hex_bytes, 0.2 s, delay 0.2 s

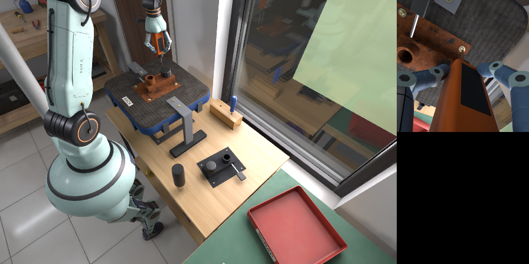R -182 528 908, 0 100 -1, 76 1 65, 41, tips 0 -27 146, 26 15 146, -25 14 146. Base. Camera 916, 0 79 61, 100 0 0

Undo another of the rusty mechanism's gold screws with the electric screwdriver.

7F67FA837800800800D03800800800800800800800800800800800800
